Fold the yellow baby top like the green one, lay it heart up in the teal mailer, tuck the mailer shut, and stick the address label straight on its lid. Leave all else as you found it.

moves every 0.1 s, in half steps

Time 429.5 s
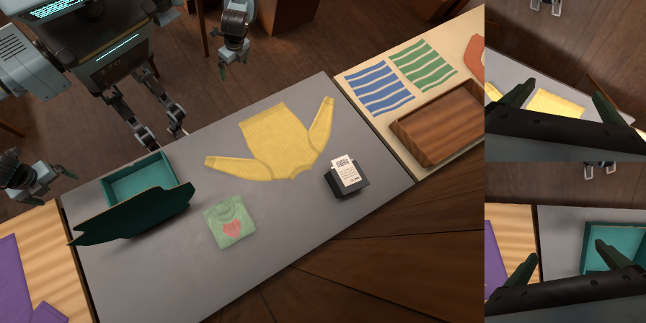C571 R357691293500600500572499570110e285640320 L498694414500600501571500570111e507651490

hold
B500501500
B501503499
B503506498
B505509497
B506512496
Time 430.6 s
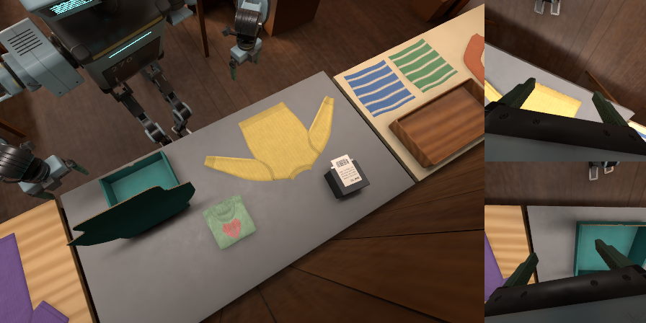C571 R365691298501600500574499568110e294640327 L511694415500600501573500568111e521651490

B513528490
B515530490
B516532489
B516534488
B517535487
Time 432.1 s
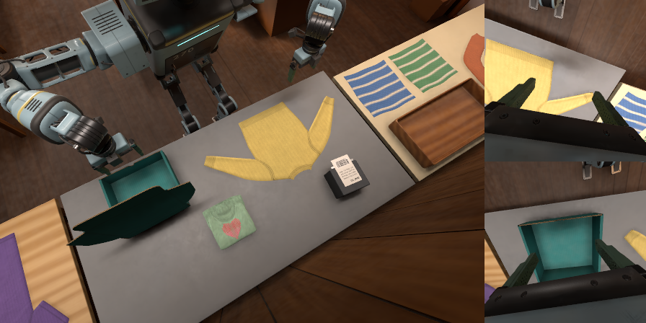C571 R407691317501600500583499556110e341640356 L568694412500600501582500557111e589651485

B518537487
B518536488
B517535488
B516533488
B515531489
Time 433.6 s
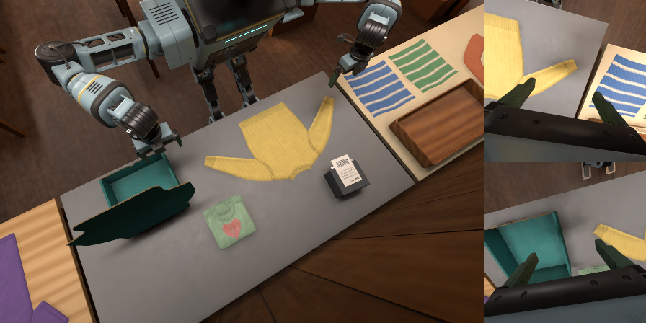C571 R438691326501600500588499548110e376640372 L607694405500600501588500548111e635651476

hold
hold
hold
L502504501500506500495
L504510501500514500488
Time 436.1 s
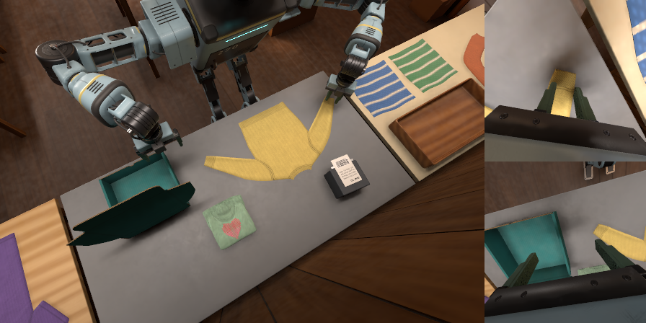C571 R438691326501600500588499548110e376639372 L611734407500600500594500465034e636665479

L500520500
L500506500
L500500500
hold
hold
L496506499
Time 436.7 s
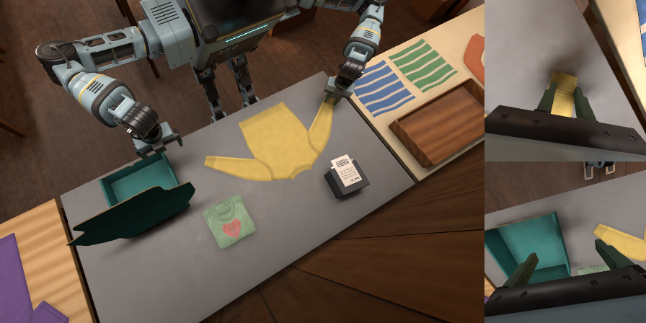C571 R438691326501600500588499548110e376639372 L611737407500600500594500465034e636666479

L494510498
L496510499
L501508498
L500508500
hold
hold
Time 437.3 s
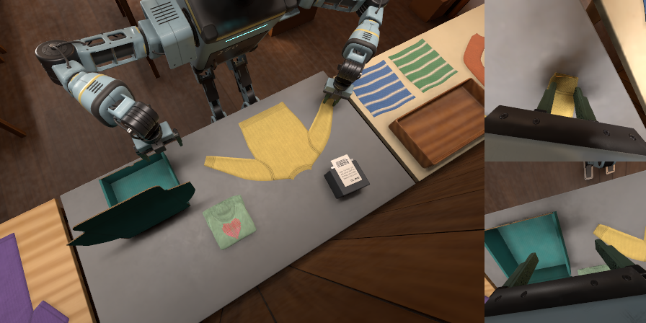C571 R438691326501600500588499548110e376639373 L610738407500600500594500465034e636667478

L502506501500500500494
hold
hold
hold
L500506500500500500495
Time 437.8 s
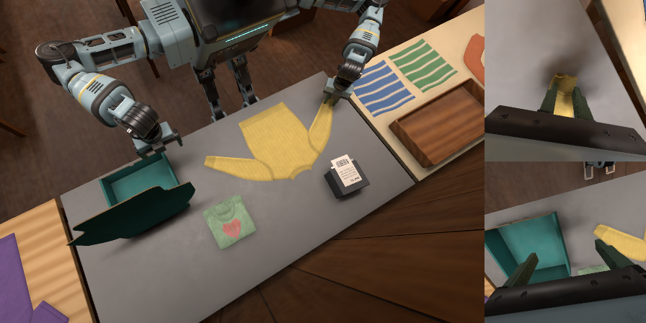C571 R438691326501600500588499548110e376639372 L610738407500600500594500465024e636667478

hold
L502506501500500500495
hold
L501506503501500498495
hold
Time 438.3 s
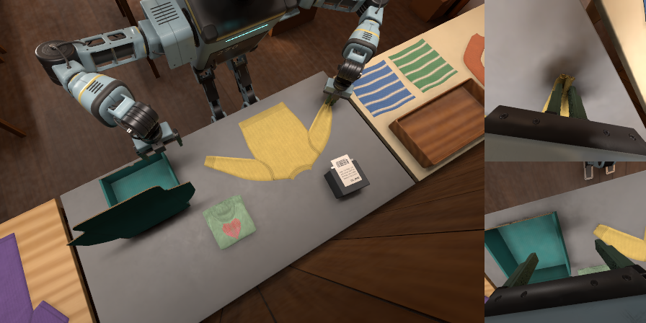C571 R438691326501600500588499548110e376639372 L610738406500600500594500465014e636667478

L499506502500500500495
hold
L502506501500500500497
hold
hold
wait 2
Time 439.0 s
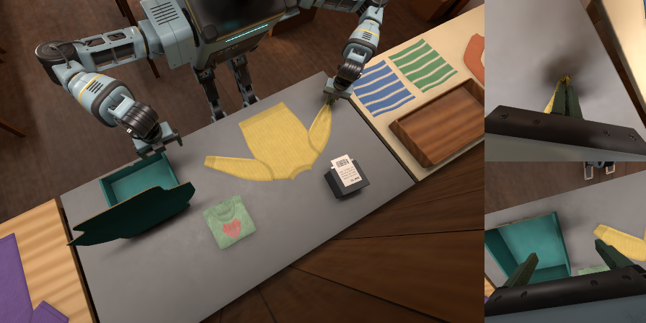C571 R438691326501600500588499548110e376639372 L610738406500600499594500465004e636667478

L501506503502500501490
hold
hold
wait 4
L498492499
L496482499501498498500
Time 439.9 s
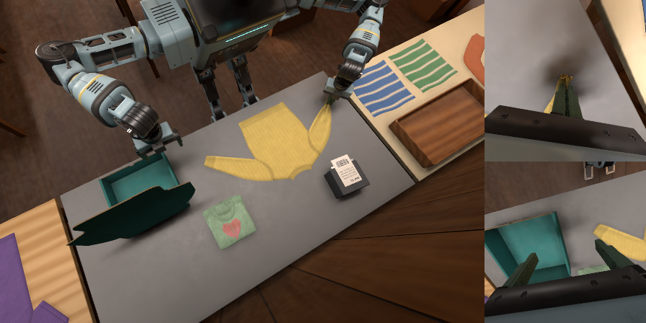C571 R438691326501600500588499548110e376639372 L610737406500600500594500465004e636667478

L493474496500496500500
L491470495500496500500
L489466494500496500500
L487464494500496500500
L486462491500496500500
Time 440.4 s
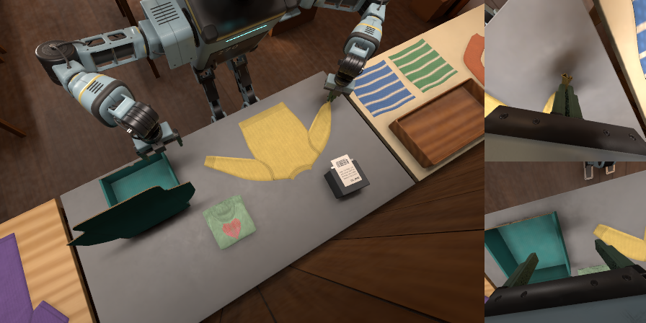C571 R438691326501600500588499548110e376639372 L607728405500600500595500468004e636665476

L484462491500496500500
L484460491500494500500
L482460490500494500500
L478460489500492500500
L477460488500492500500e497482476
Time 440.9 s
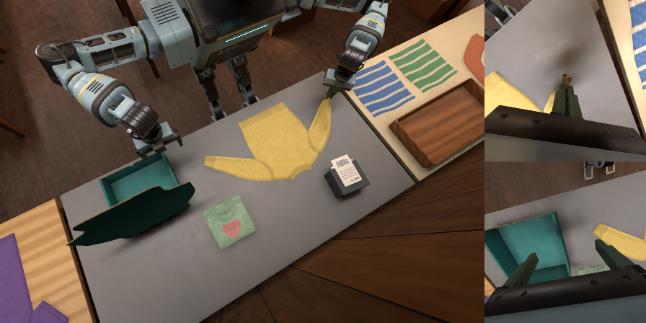C571 R438691326501600500588499548110e376639372 L602717402500600500597500474004e636662472

L473458485500490500500e497478472
L472458484502490501500
L468458481502490501500
L466458480500490500500
L465460480500488500500
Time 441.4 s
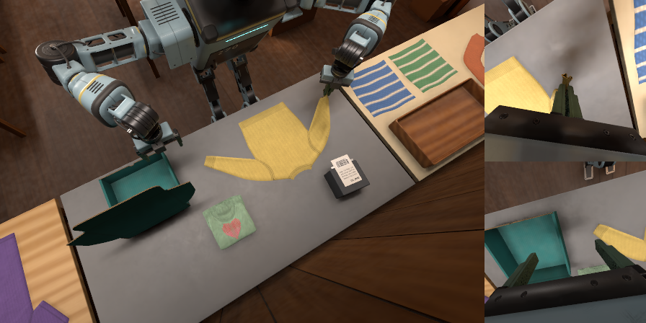C571 R438691326500600500588499548110e376639372 L593706397500600500599500483004e634657464

L463460479500488500500
L461462479500488500500
L459462476500486500500
L458464475500484500500
L456464475500484500500e480470453
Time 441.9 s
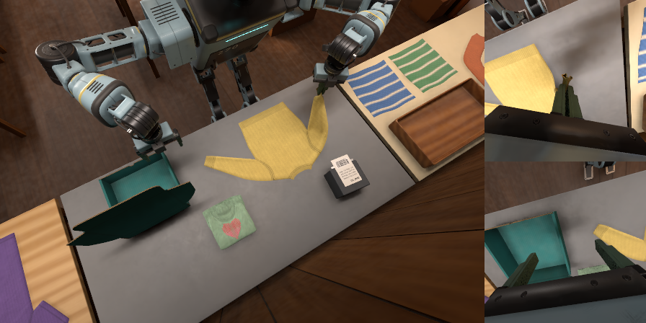C571 R438691326500600500588499548110e376639373 L582695391500600500600500496004e631652452

L454468474500486500500
L452472473498486499500
L450476473499486502500
L449476470499486502500
L447480470500486500500
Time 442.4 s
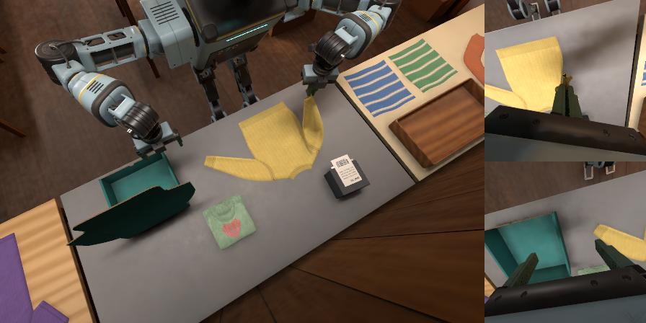C571 R438691326500600500588500548110e376639372 L569688384500600500600500509004e624646439

L447484470500486500500
L447492470500486500500
L447498470498486499500e462484456
L447504470498486499500
L445506469499486502500
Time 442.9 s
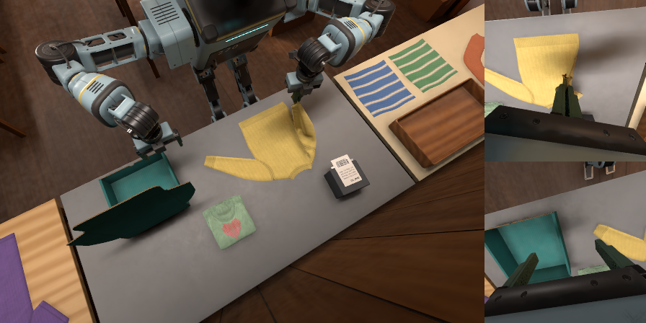C571 R438691326500600500588500548110e376639372 L554687376501600500598499521004e614643426

L445510469499486502500
L449512470500486500500
L451514471500486500500
L450516473500488500500
L452518473497490501500
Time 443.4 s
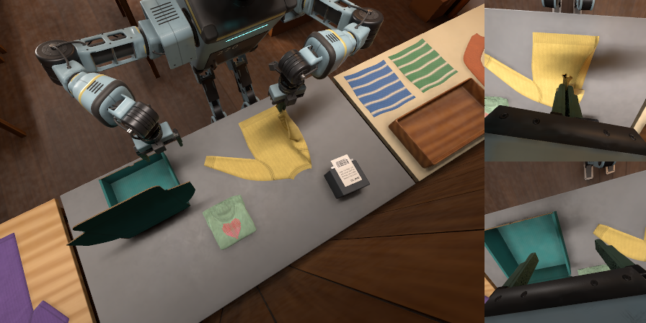C571 R438691326500600500588499548110e376639372 L540691368500600501594499533004e603643415

L454520474497490501500e461504470
L458524475500490500500e462502475
L459528476500492500500
L461530479500492500500
L463532479500492500500
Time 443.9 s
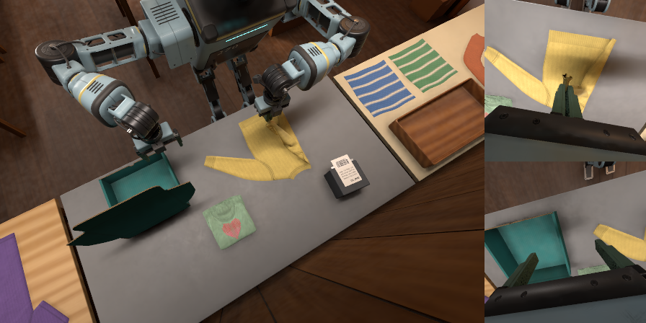C571 R438691326500600500588499548110e376639372 L529698361501600501591499541004e592646408

L466532480500492500500
L470530484497494501500
L472532484497494501500
L475532485500494500500
L477530488
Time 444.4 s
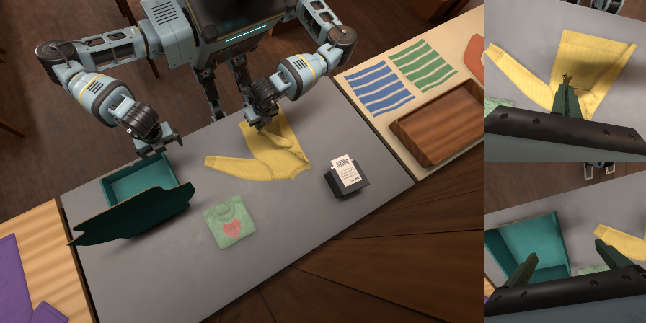C571 R438691326500600500588499548110e376639373 L522706357500600500589499546004e584651403

L480530489500496500500
L482530490
L484530491500496500500
L486528491500496500500
L488524492e487506496
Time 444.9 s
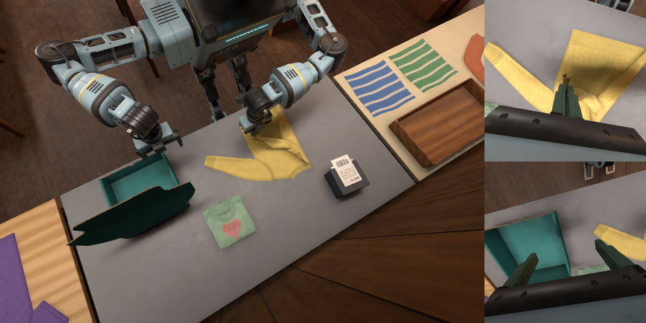C571 R438691326501600500588499548110e376639373 L517714354500600501588499548004e579655401

L493514496497498501500
hold
L502500501500498500500
L500500500
hold
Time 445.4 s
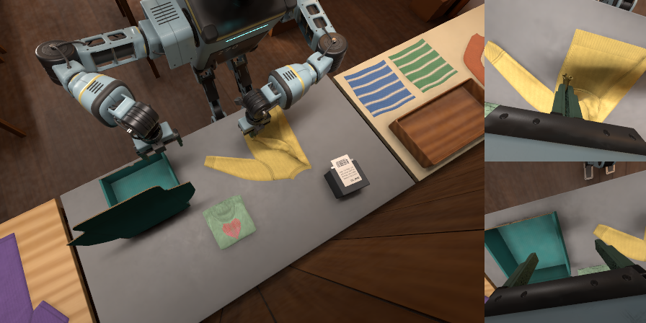C571 R438691326501600500588499548110e376639373 L516716354500600500587500549004e578655401

hold
hold
L509488505500504500500
L516478509500506500500
L521472513500506500500
L524472516500508500500
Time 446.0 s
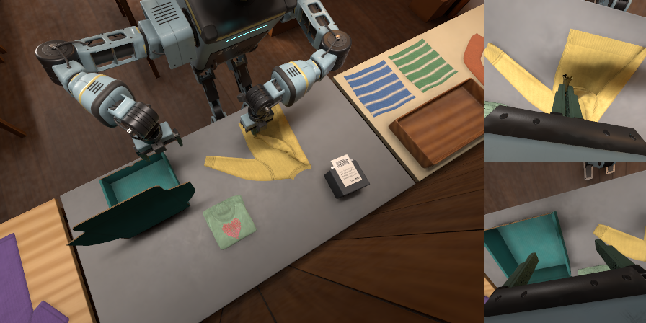C571 R438691326501600500588499548110e376639372 L519712356500600500589500546004e581654402

L526468517500508500500
L530466518502508501500
L531466521503510499500
L535468522500510500500
L537468523500512500500
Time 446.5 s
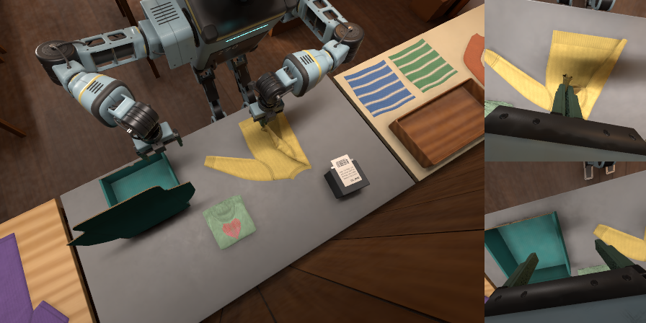C571 R438691326501600500588499548110e376639373 L527703361500600500593500538004e590649406

L541468524500512500500
L542470527500512500500e538480525
L544472527503512499500e539482528
L547474528503514499500e541484530
L551476530500516500500
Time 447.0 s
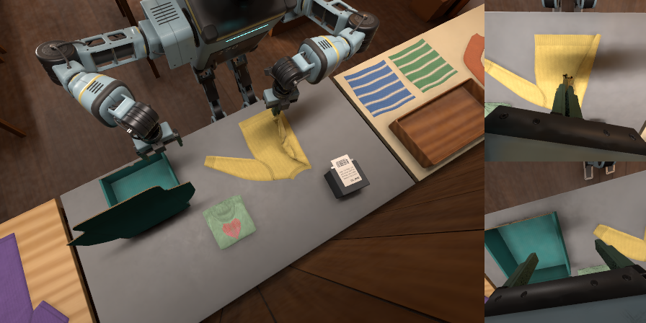C571 R438692326501600500588499548110e376640372 L539695368500600500596500526004e601645414

L554474533500518500500
L556476533500518500500
L556480533500518500500
L556482533501518498500
L558486534503516499500
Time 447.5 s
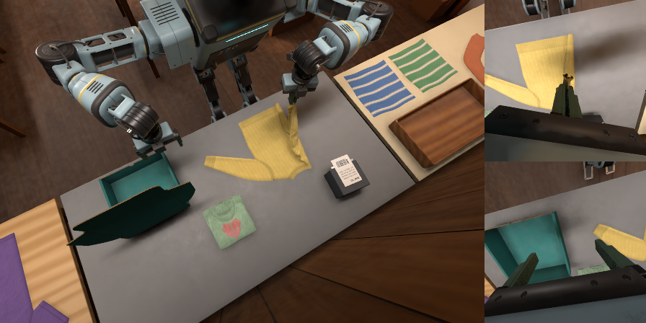C571 R438691326501600500588499548110e376639372 L554689377500600500599500510004e614644425

L556492533502516501500
L556500533500516500500e541504554
L557506532501516498500e537504552
L557512532501516498500
L556516533500516500500
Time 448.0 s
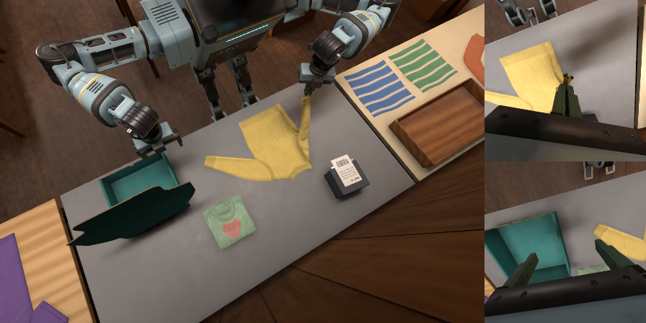C571 R438691326501600500588499548110e376640373 L569689386500600500600500495004e624646439

L555520531500514500500
L551524530500512500500
L548526527500514500500
L545526523500514500500
L542526520503512499500
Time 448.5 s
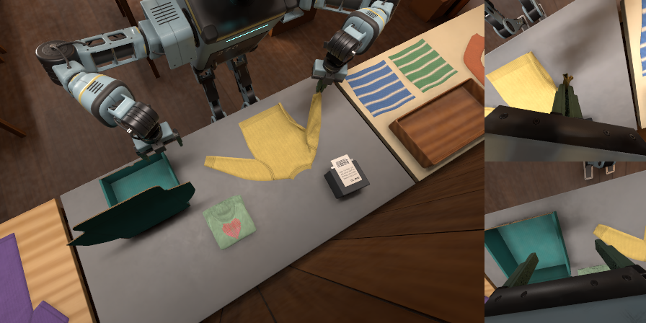C571 R438691326501600500588499548110e376640372 L583696394500600500598500482004e631652453

L539528517501510498500
L535530516500508500500
L532532513500508500500e508508532
L530532512500508500500
L527532509500508500500
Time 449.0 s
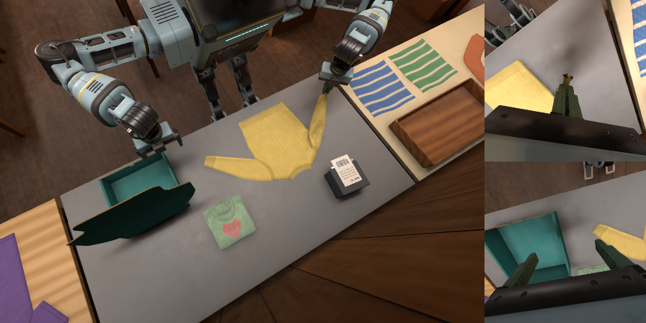C571 R438691326501600500588499548110e376639373 L593704398500600500597500475004e634655462

L523530508500506500500
L519524506500506500500
L511514504
hold
hold
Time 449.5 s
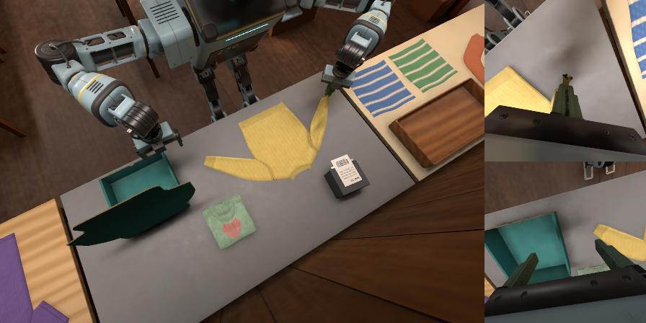C571 R438691326501600500588499548110e376639373 L597709399500600500596500471004e635658466

hold
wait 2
L503492491
L504482480
L505476472
L506476470
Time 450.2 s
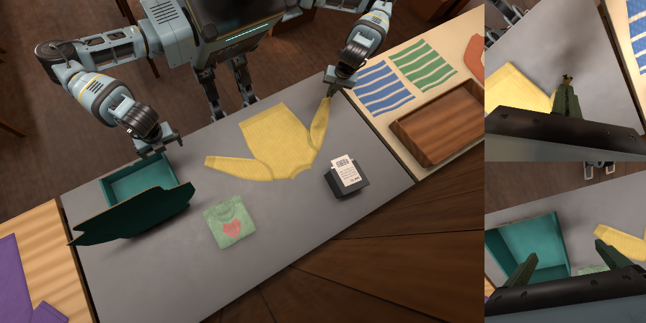C571 R438691326501600500588499548110e376639372 L597706395500600500596500471004e634657463

L504474468499500497500
L503472465
L501470465
L498470461
L494470460
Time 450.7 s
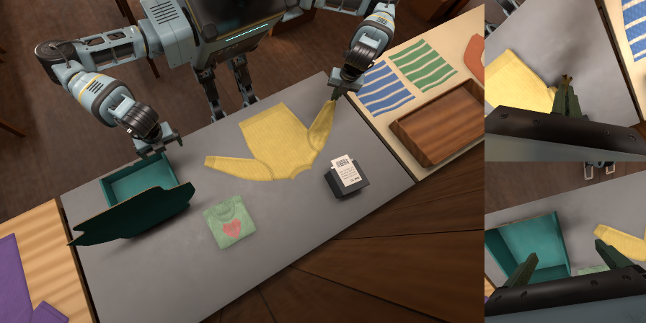C571 R438691326500600500588499548110e376639372 L598698386501600500596499471004e632653455

L492470461
L488470460498498499500
L484470459498496499500e482480460
L478470457500496500500e477478454
L475470454500496500500e475476454
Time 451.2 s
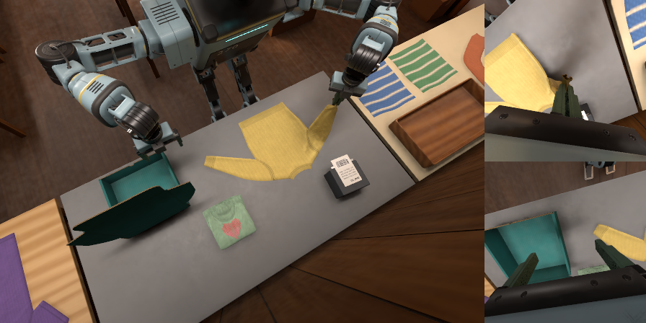C571 R438692326500600500588500548110e376639372 L594690375500600500596500473004e627649444

L470470450500494500500
L468474451500494500500
L463480454498494499500
L459486457498494499500
L456492462500492500500
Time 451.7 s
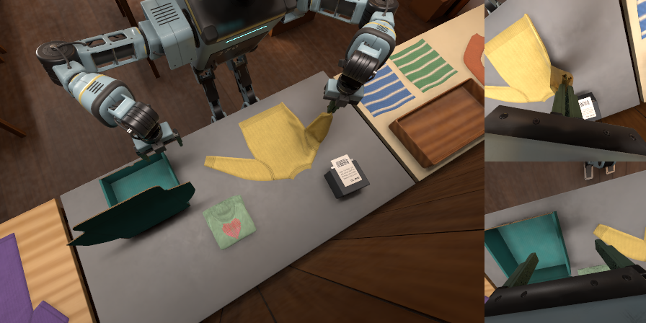C571 R438691326500600500588499548110e376640372 L585684363501600500598499479004e618645431

L451494463500490500500
L448496466498490499500
L446496467497490501500
L445496469499490502500e459488463
L447498470500490500500
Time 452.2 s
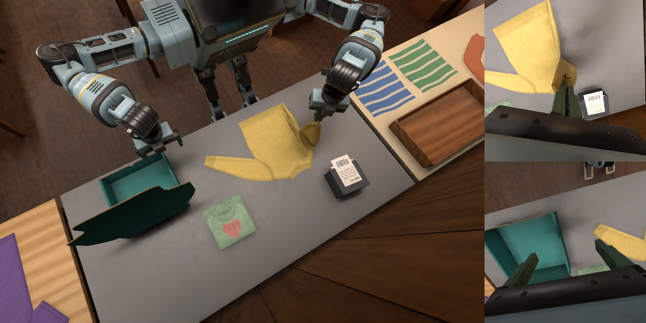C571 R438691326500600500588499548110e376640372 L571683354500600500599500488004e608643420

L450500473500488500500
L452504473500488500500
L456508473498488499500
L458514473498488499500
L459518476499490502500
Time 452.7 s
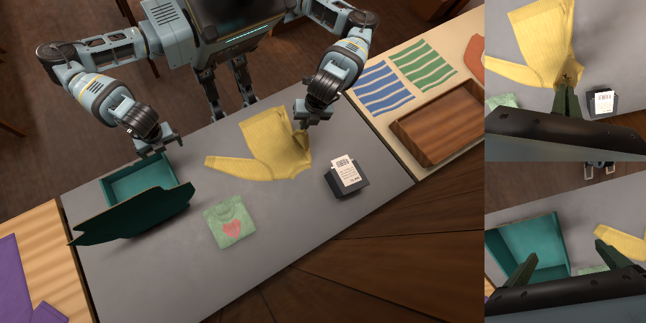C571 R438691326500600500588499548110e376640372 L558685346501600500600499499004e597643412

L461520479499490502500
L465522480500488500500
L466524482500490500500
L468522483500492500500e470502484
L470522484498492499500
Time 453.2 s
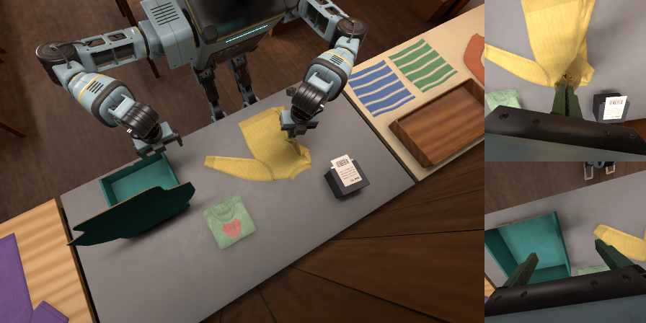C571 R438691326501600500588499548110e376639373 L548690341500600500600500508004e589645406

L475522485498492499500
L478522489499492502500
L487510494
hold
hold
hold
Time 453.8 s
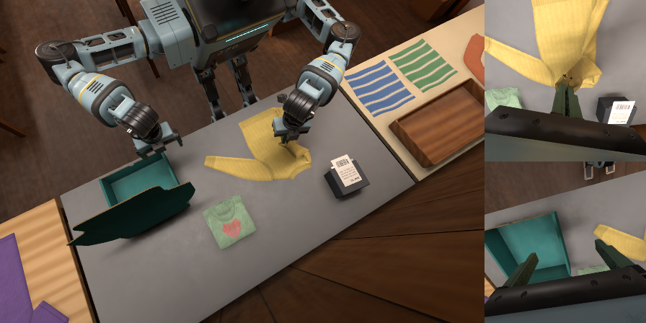C571 R438691326501600500588499548110e376639372 L544694339500600499599500513004e585647404

hold
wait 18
L507498511500502500500
L516496522501504498500
L522494530500506500500
L522492535502506501500
